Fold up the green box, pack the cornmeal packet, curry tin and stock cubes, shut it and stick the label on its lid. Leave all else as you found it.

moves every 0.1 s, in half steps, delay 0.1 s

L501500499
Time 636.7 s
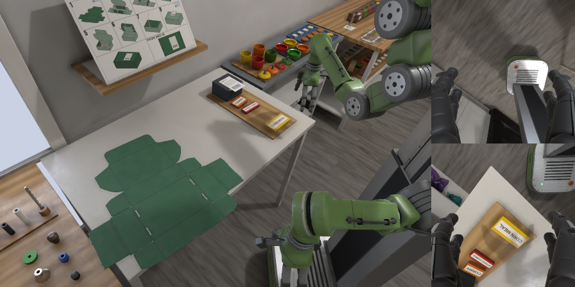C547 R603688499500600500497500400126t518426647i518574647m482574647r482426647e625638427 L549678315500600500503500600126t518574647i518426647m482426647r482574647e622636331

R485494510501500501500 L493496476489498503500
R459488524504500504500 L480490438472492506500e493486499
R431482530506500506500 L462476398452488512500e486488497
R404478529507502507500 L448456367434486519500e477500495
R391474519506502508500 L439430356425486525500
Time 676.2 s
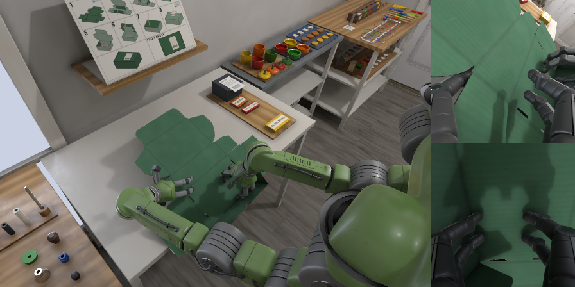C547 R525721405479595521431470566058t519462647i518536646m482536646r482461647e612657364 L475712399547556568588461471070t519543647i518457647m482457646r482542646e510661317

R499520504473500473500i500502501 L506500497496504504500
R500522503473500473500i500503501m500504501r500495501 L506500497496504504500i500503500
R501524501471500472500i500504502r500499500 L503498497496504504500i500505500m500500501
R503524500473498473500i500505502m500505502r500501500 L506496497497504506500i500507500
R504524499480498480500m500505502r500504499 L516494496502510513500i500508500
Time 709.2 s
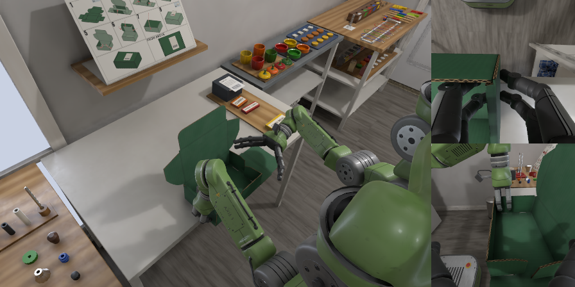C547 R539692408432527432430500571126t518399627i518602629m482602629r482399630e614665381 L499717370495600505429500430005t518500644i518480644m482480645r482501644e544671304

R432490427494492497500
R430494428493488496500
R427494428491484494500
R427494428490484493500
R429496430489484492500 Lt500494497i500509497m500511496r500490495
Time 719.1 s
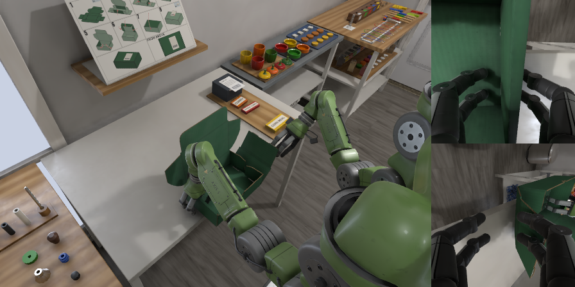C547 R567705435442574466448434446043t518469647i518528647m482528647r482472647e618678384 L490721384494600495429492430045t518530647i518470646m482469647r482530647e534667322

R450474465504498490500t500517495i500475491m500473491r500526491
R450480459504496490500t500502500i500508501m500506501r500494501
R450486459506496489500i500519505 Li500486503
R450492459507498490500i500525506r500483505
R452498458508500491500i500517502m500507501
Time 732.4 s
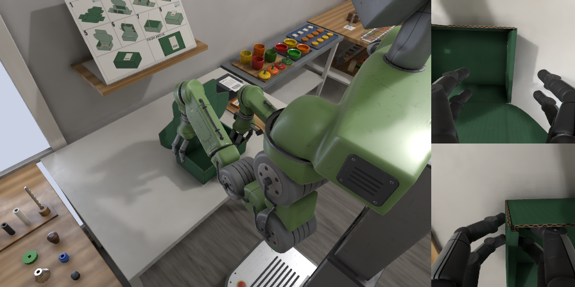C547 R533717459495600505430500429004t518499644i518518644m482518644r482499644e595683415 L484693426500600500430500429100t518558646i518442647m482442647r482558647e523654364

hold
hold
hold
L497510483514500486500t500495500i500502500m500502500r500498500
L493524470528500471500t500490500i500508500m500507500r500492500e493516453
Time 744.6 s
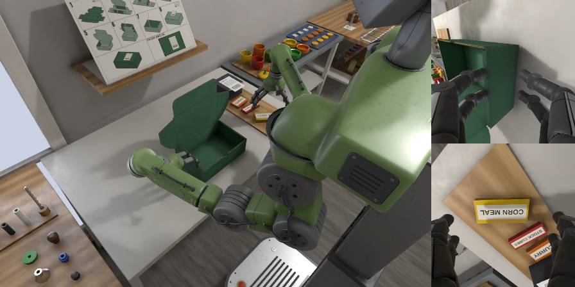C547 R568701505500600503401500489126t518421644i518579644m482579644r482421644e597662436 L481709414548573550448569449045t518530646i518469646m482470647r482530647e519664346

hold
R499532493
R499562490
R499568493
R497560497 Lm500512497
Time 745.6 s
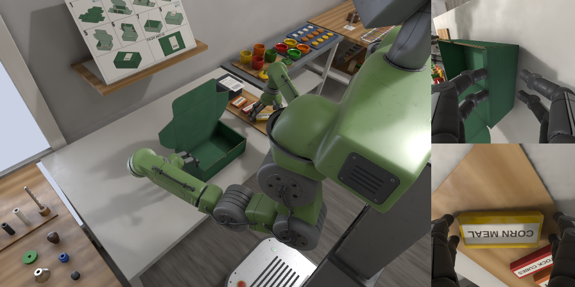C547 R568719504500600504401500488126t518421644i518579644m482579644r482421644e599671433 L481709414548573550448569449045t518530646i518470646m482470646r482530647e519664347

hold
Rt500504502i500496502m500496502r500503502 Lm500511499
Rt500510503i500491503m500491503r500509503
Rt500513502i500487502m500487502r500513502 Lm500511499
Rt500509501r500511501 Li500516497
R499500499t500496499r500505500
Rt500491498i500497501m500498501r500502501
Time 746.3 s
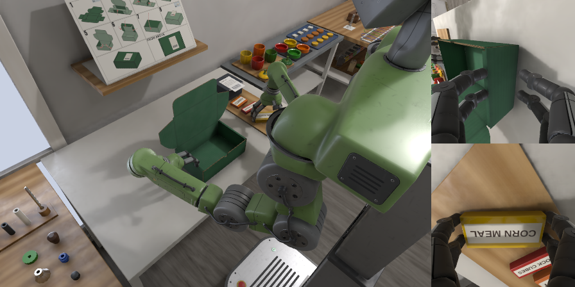C547 R568719504500600504401500488121t518430646i518567646m482567646r482433646e599671432 L481709414548573550448569449045t518530646i518469646m482469647r482530647e519664347

Rt500497500i500491503m500491503r500509503
Rt500506503i500484504m500485504r500516504
Rt500508503i500483503m500483503r500518503
hold
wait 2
R499496499
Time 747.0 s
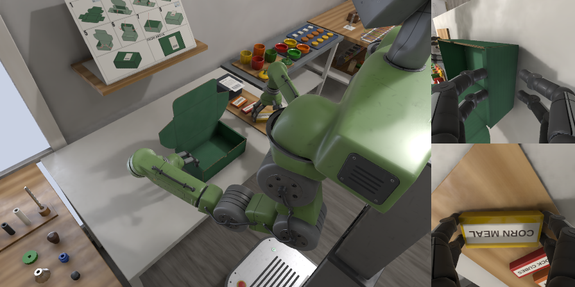C547 R568719504499600504401500488116t518431648i518563648m482563648r482433647e599671432 L481709414548573550448569449045t518530646i518469646m482469647r482530647e519664347

R499480499e499500504 Le506504500
R497458500
R499436501 Li500517498
R499426499
R499450499 Lm500512498
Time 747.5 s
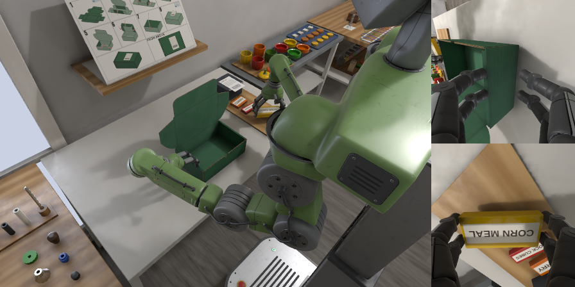C547 R568709504500600504401500488116t518431648i518563648m482562648r482433647e598668433 L481709414548573550448569449046t518530646i518469647m482469647r482530647e519664347

R497482500
Li500518497
hold
R494498494500498500500
R467492468500486500500
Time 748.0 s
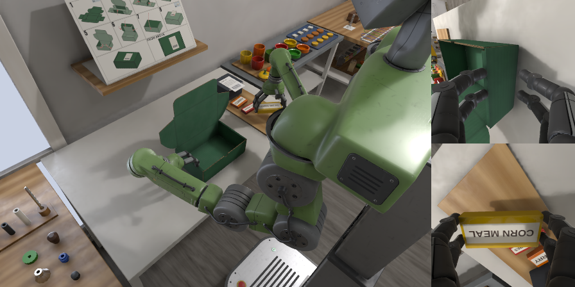C547 R568704503500600504401500488116t518431648i518563648m482562648r482433647e598665434 L481709414548573549448569449046t518530646i518469647m482469647r482530647e519664347

R439486440500474500500
R426484427500470500500 Li500518496
R424484426500468500500
R426484427500468500500e488478469 Le506508500
R426484427497468500500
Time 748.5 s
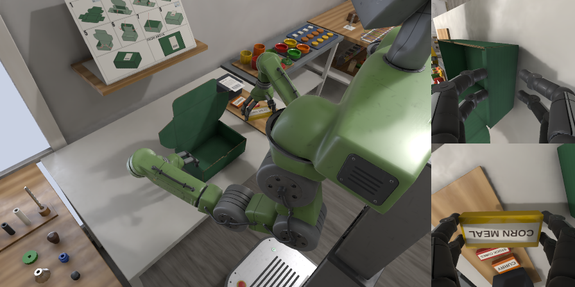C547 R550700485499600504408501461116t518431648i518563648m482562648r482433647e595662425 L481709414548573550448569449045t518530646i518469646m482469647r482530647e519664347

R426486427497468500500 Lm500512498
R426488427499470501500
R424484429499470501500r500519504
R426486427499470501500e476480485 Le506508500
R424488429500476500500
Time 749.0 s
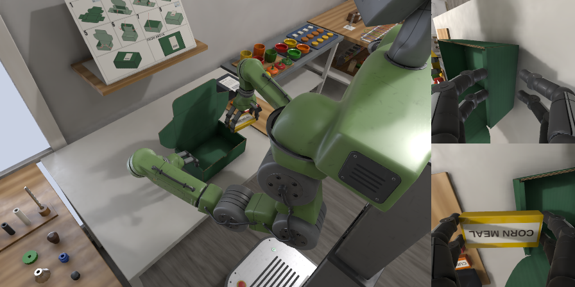C547 R532697467498600503421500438116t518431648i518562648m482562648r482432647e591659421 L481709414548573550448569449045t518530646i518469646m482469646r482530647e519664347

R424494429500482500500
R424500429499488501500
R427506434
R437520444499498501500 Li500517497
R450536457
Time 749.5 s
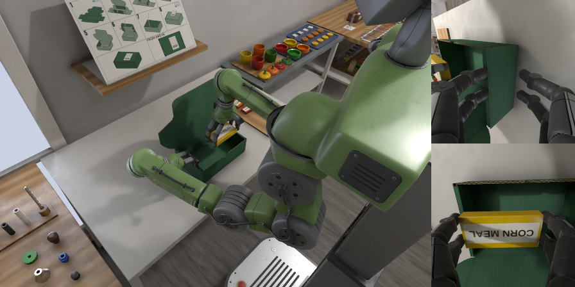C547 R510698447498600503430501429116t518431648i518562648m482562648r482432647e580656417 L481709414548573550448569449045t518530646i518469646m482469646r482530647e519665347

R466556472
R480570486
R491576494
R497574500e506538497
R499558501e504534499 Le504500501
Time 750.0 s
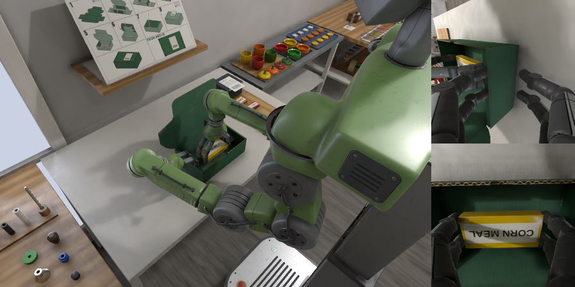C547 R505716442498600503430500429116t518431648i518562648m482562648r482432647e578663416 L481709414548572550448569449045t518530646i518469646m482469646r482530647e519665347

R500540503
R499518501
R501508501
Li500518497
hold
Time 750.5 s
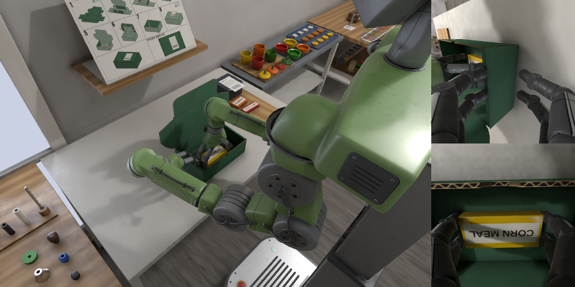C547 R505721442497600503430500429116t518431648i518562648m482562648r482432647e578666415 L481709414548573550448569449045t518530646i518469647m482469647r482530647e519664347

Rt500502501i500490502m500490502r500515503
Rt500501501i500497501m500497501r500505502
Rt500499500i500501500m500501500r500499500 Lm500513498
Rt500499500i500501500m500501500r500499500
Rt500498500i500501500m500501500r500498500
Rt500498500i500502501m500502501
Rt500495499i500507500m500507500r500495500
Rt500497499i500508499m500507499
Rm500506499
Ri500503499m500503499 Li500519497
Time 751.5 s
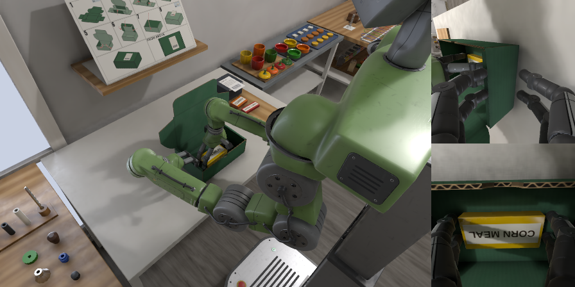C547 R505721443497600503430500429126t518425647i518573647m482573647r482425646e578666415 L481709414548573550448569449045t518530646i518469647m482469647r482530647e519664347

R500492500m500502499
R500454500
R500416500
R513402504
R528408514
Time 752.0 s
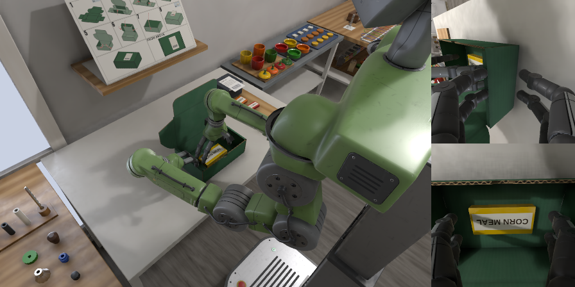C547 R506706443497600503430500429126t518425647i518574647m482574646r482425647e578660416 L481709414548572550448569449045t518530646i518469647m482469647r482530647e519664347

R550426526
R567446540
R574468562500498500500
R573486574501496501500
R573498580503494500500
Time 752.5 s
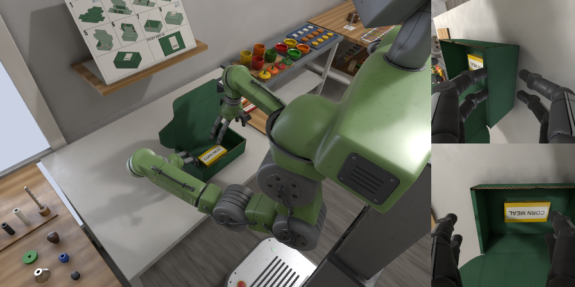C547 R521694454496600503430499428126t518425647i518574647m482574646r482425647e586656417 L481709414548572550449569449045t518530646i518470647m482470647r482530647e519664347

R573502580503494500500
R571502581503496500500
R569500581503496500500
R562502583503496500500
R552502587503496500500
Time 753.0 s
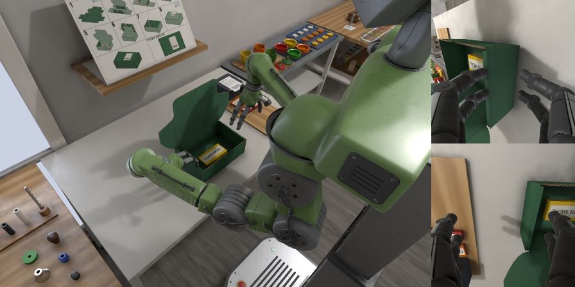C547 R542694478494600504434499425126t518425647i518574647m482574646r482425647e594658423 L481709414548572550449569449045t518530646i518470647m482470647r482530647e519664347

R538504593503496500500 Li500518496
R523504596
R509504599
R495504602503500500500 Li500517497
R487506605
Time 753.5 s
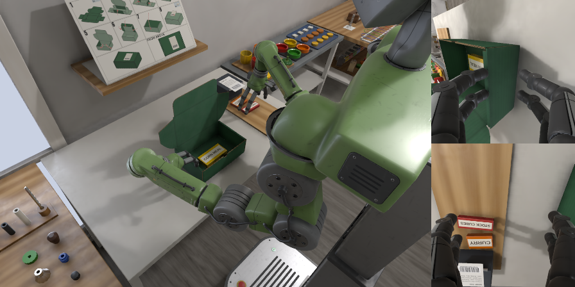C547 R548695502493600504436499423126t518425647i518574647m482574646r482425647e591657435 L481709414548573550448569449044t518530646i518470646m482470647r482530647e519664347

R484508602
R487522585 Li500516497
R489534559
R493526530 Lm500511498
hold
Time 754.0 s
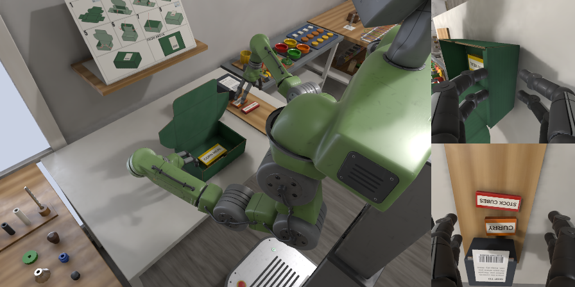C547 R546701524494600504436499423126t518425647i518574647m482574646r482425647e585653454 L481709414548573550448569449044t518530646i518470646m482470646r482530647e519664346

hold
hold
R496500499 Li500515497
hold
R493516504t500507500i500494500m500495500r500507500
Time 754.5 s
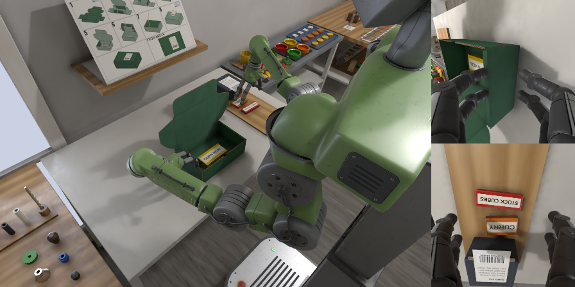C547 R545701525493600506436500423126t518425647i518574647m482574646r482425647e585654454 L481709414548573550448569449044t518530646i518470646m482470646r482530647e519664347

R485546510500504500500t500513500i500489500m500489500r500512500 Li500515498
R479564516i500488500m500488500r500511500 Lm500510498
R475564520t500509500i500495500m500490500r500509500
R479554519t500505500i500496500m500495500r500504500
R486544511t500497501i500496501m500496501r500503501
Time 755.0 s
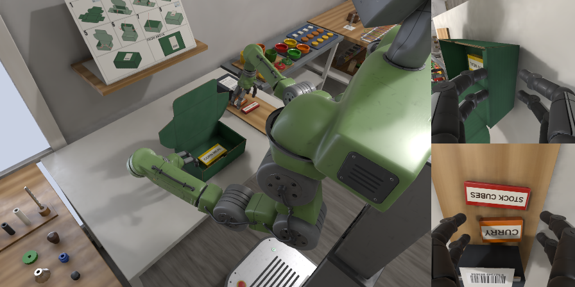C547 R540716529494600505434500424106t518440647i518562647m482560647r482440647e581655458 L481709414548573550448569449045t518530646i518469646m482470646r482530647e519664347

R494528506t500505502i500481502m500483502r500516502
R499512501t500500499i500499500m500500499r500501500
Rt500505500i500495500m500494500r500505500
Rt500499498i500508498m500508498r500493498
Rm500506499
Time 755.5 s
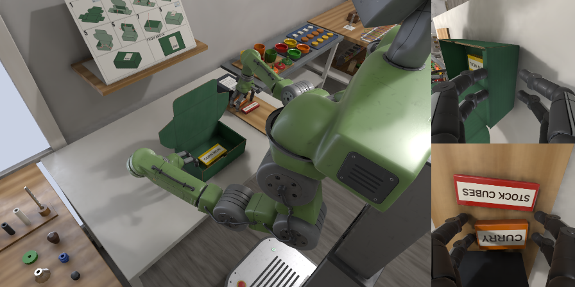C547 R540720530493600505434500424096t518442647i518554648m482553647r482446648e581655459 L481709414548573550448569449045t518530646i518469646m482470646r482530647e519664347

Rt500504499i500499499m500496499r500501499 Li500515498m500510499
Rt500510500i500490500m500488500r500509500
Rt500514500i500488500m500488500r500512500
Ri500495500m500494500r500505500
R499500499t500505500i500495500m500497500r500504500
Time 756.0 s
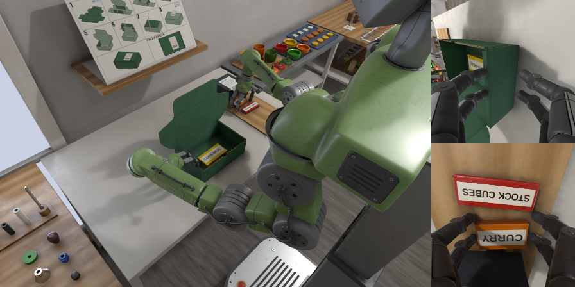C547 R540720530493600506434500425078t518453646i518548647m482546646r482452647e581655459 L481709414548573550448569449045t518530646i518469646m482469646r482530647e519664347

Rt500493500m500496500r500503500
Rt500496501i500491500m500490500r500509500
Rt500502500i500487499m500484499r500515499
Rt500507500i500487499m500483499r500517499 Lm500511499
hold
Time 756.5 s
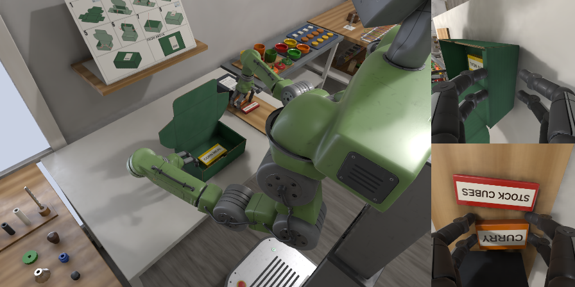C547 R540720530493600506434500425063t518455647i518535646m482544647r482453647e581655459 L481709414548573550448569449045t518530646i518469646m482469647r482530647e519664346

Rt500501500i500509501m500501500r500504500
Ri500512501m500501500
R501488496r500505500
R506466491m500498500r500505500
R517444483m500497500r500505500 Lm500511498
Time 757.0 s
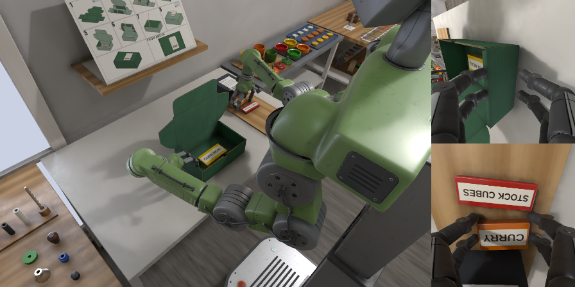C547 R540716529493600506434500425071t518457647i518543647m482547647r482454647e582655458 L481709414548573550448569449045t518530646i518469647m482469647r482530647e519664346

R529428470m500496500r500506500
R527438470m500495500
R513470484
R503494497m500494500r500506500
Rm500493500
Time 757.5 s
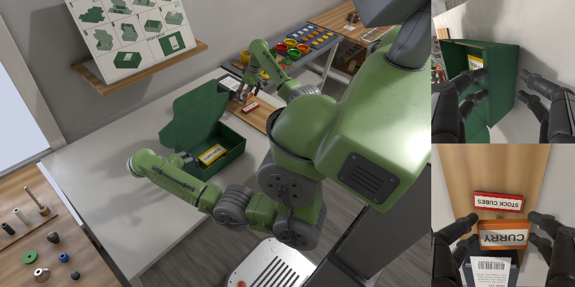C547 R545705524493600506434500425071t518456647i518544647m482547647r482454647e585655454 L481709414548573550448569449045t518530646i518469647m482469647r482530647e519664347

R499500499r500507500
Rm500492500
R500482489t500502500i500498500m500496500r500504500
R503452475500502500500t500506499i500492499m500491499r500509499
R505444449t500510499i500486499m500485499r500515499
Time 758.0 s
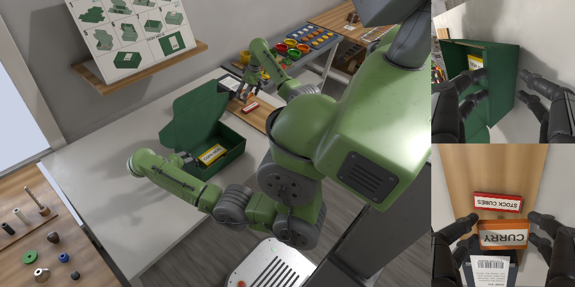C547 R546700522493600506434500425067t518459647i518542647m482547647r482454647e585654452 L481709414548573550448569449045t518530646i518469647m482469646r482530647e519664346

R509462422t500510499i500485498m500483499r500517498e518516445
R511482404t500496500i500505500m500495500r500504500
R509492394t500492501i500510501m500495500r500504500
R503496394m500493500r500505500
R493498398r500507500
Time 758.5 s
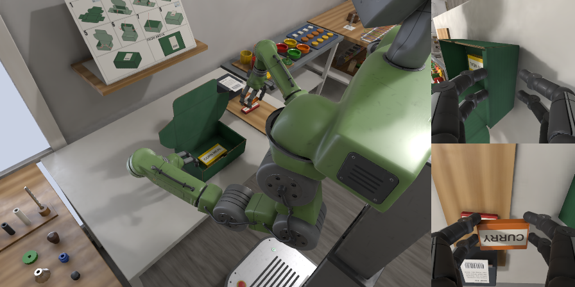C547 R548695500493600507434500425064t518459647i518539647m482546647r482454647e591658437 L481709414548573550448569449045t518530646i518469647m482469646r482530647e519664347

R481498403499502499500m500492500
R467500406499504499500m500491500r500508500
R454502410497504500500m500490500r500509500
R441504414497504500500m500490500r500510500
R433506417497504500500m500489500r500511500
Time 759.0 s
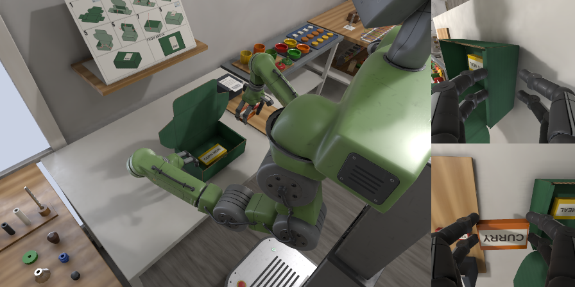C547 R540694474493600507432501427068t518458647i518541647m482546647r482454647e595659421 L481709414548573550448569449045t518530646i518469647m482469646r482530647e519664347

R430508417497504500500
R427506420497504500500m500488499r500512499e476498485
R424506423m500487499r500513499e470498488
R424508426499502501500r500514499e466496489
R426510430m500486499e462498490
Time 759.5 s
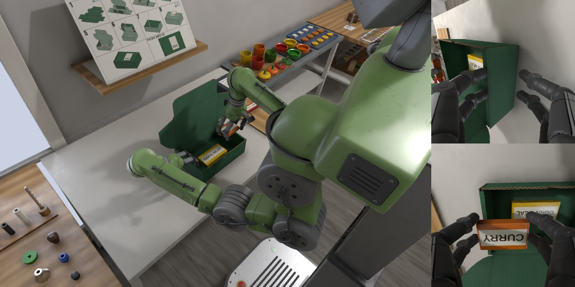C547 R520696452494600506429501429068t518458647i518542647m482545647r482454647e590658416 L481709414548573550448569449045t518530646i518469647m482469646r482530647e519664347

R436524443m500485499r500515499 Li500516497
R452542458
R469560475m500484498r500516498
R484572490r500517498
R496568499m500483498r500518498
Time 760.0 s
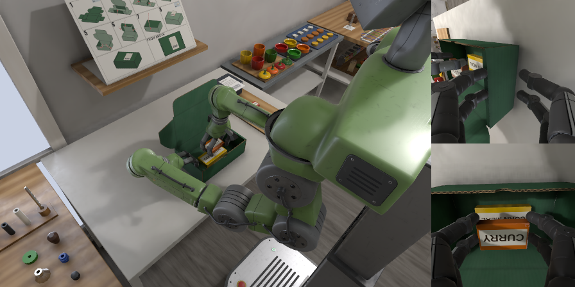C547 R506709440494600506429500430068t518458647i518542647m482545647r482454647e582662413 L481709414548573550448569449045t518530646i518469646m482469646r482530647e519664347

R500552500m500482498r500518498
R501532501r500519498
Rm500481498
Rr500520498
Rm500480498
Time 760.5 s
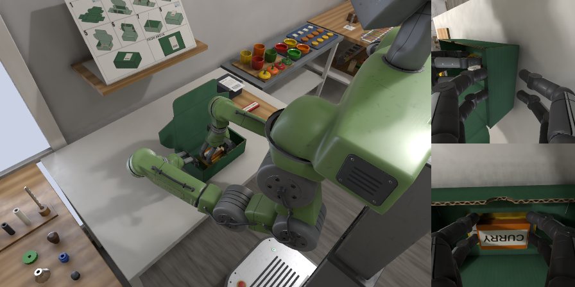C547 R506716440493600506429500430068t518458647i518542647m482545647r482455647e583665413 L481709414548572550448569449045t518530646i518469646m482469646r482530647e519664347

Rm500479498r500521498
R500502500m500479497r500522497
Rt500496500i500504500m500482498r500518498
Rt500491500i500510500m500488500r500512500
Rt500488500i500513500m500493501r500508501
Rm500495501r500506501
Rm500496501r500504501
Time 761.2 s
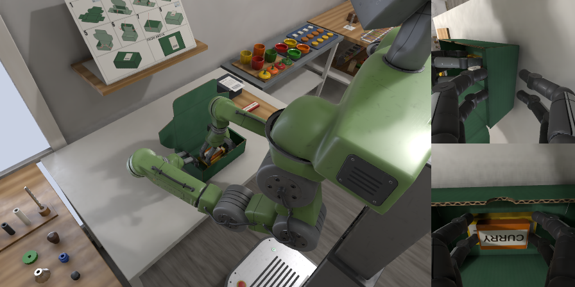C547 R506716440493600506429500430088t518448647i518552647m482546647r482454647e583665413 L481709414548573550448569449045t518530646i518469646m482469646r482530647e519664347

Rm500498501r500503501
Rm500499500r500501500
Rm500501500r500499500
Rm500502500r500498500
Rm500503500r500497500
Rm500505500r500495500
Rm500506499r500494499 Lm500512498
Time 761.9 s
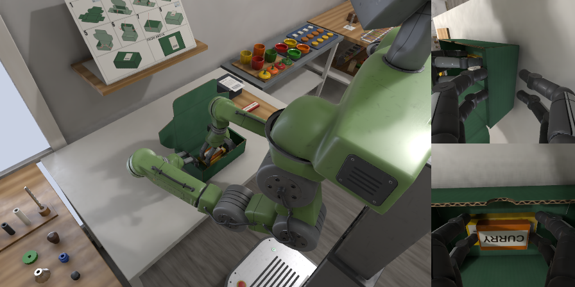C547 R507717440494600506429500430094t518445647i518555647m482550647r482450648e583665413 L481709414548572550448569449045t518530646i518469646m482469646r482530647e519664347

Rr500495499
hold
R499492501
R500456503m500501500
R503420506
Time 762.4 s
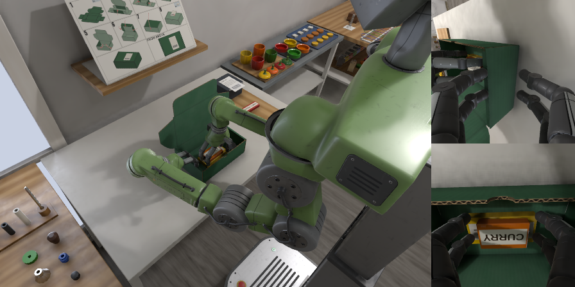C547 R507715440494600506429500430094t518445647i518555647m482554647r482445647e583665413 L481709414548572550448569449045t518530646i518469646m482469646r482530647e519664347

R512410523
R523420542500502500500
R532442551499512499500
R537464553499524499500 Lm500512499
R539482552499538499500
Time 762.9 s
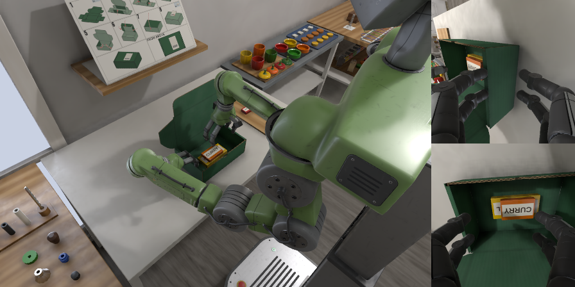C547 R513694451494600506423499436094t518445647i518555647m482555647r482445647e584655417 L481709414548572550448569449045t518530646i518469646m482469647r482530647e519664347

R539494546497548497500 Li500516498
R540500542496552499500
R540500542497552500500 Lm500512498
R540500542497552500500
R539500544497552500500
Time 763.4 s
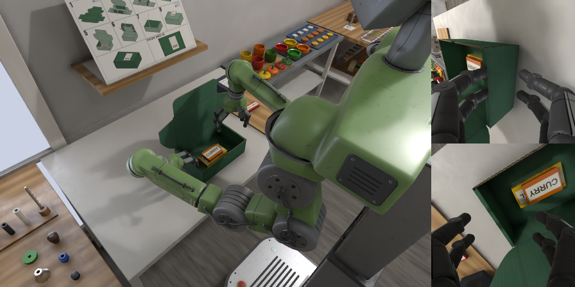C547 R523693462496600505403498475094t518445647i518555647m482555647r482445647e587652419 L481709414548572550448569449045t518530646i518469647m482469647r482530647e519664347

R539502544499552499500
R539500544499552499500
R540500542497552500500
R541500543497552500500
R541500543497552500500 Li500517497
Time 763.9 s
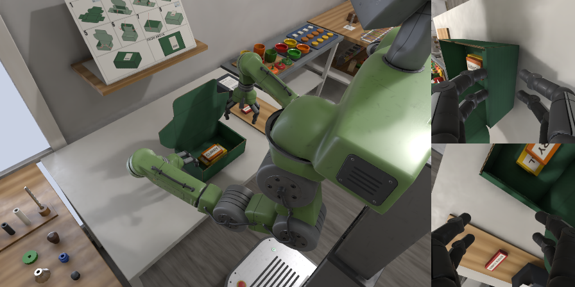C547 R536693475499600503404498529094t518445647i518555647m482555647r482445647e591648423 L481709414548572550448569449045t518530646i518469647m482469647r482530647e519664347

R539500544497552500500
R536500549499548499500
R533500555499542499500
R529502562499534499500
R523504571499528499500 Lm500512497
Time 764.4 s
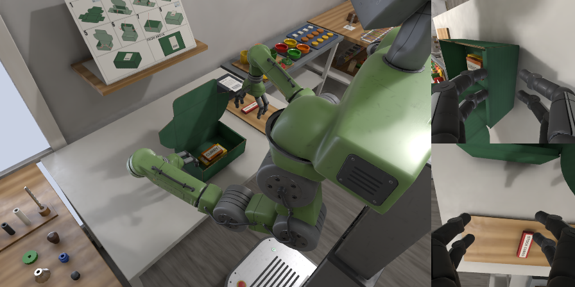C547 R545693488500600501423499564094t518445647i518555647m482555647r482445647e592646427 L481709414548573550448569449045t518530646i518469647m482469647r482530647e519664347

R516504580500518500500
R511506592500510500500
R506506599 Li500516497
R505508598 Lm500511498
R503524579
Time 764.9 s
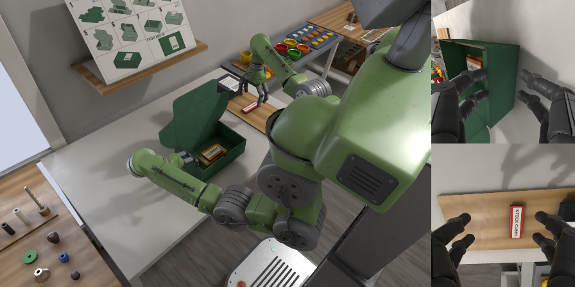C547 R549696515501600498432502574094t518445647i518555647m482555647r482445647e586642449 L481709414548573550448569449045t518530646i518470646m482470646r482530647e519664347

R500536557
R500526528
hold
R497502497 Lm500511499
Li500515498
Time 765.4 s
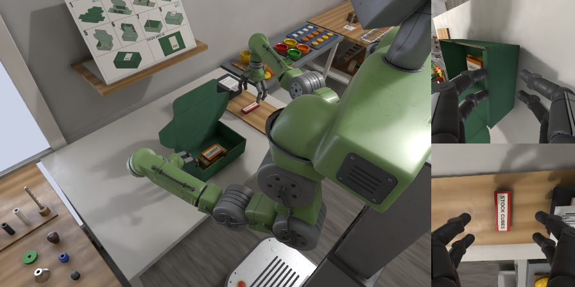C547 R550701522500600499432501573094t518445647i518555647m482555647r482445647e585643455 L481709414548573550448569449045t518530646i518470646m482470646r482530647e519664346

R497506500t500503500i500498500m500497500r500503500
R500532500501502501500t500509500i500492500m500492500r500508500 Lm500511499
R503558503500504500500t500512500i500489500m500488500r500512500
R503566500i500489500m500488500r500512500
R500560500t500505500i500489500m500489500r500511500
